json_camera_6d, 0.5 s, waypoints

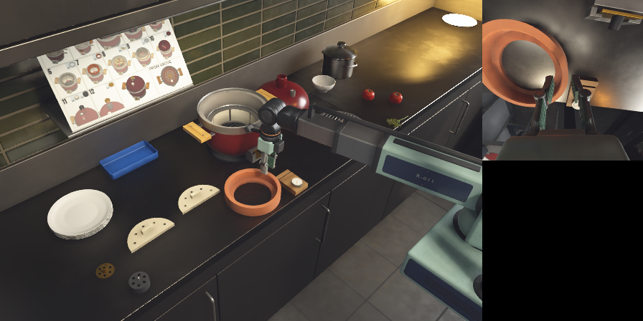R 93 22 1435, -2 77 64, 62 -49 61, 32. Base. Camera 1028, 0 -76 -65
{"arm": {"position": [0.093, 0.022, 1.435], "rotation": [-0.783, -0.409, 0.469, 0.622, -0.487, 0.613], "gripper": 0.032}, "base": [0.000, 0.000, 0.000]}

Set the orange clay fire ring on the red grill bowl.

{"arm": {"position": [0.096, 0.057, 1.469], "rotation": [-0.783, -0.409, 0.469, 0.622, -0.512, 0.593], "gripper": 0.032}, "base": [0.000, 0.000, 0.000]}
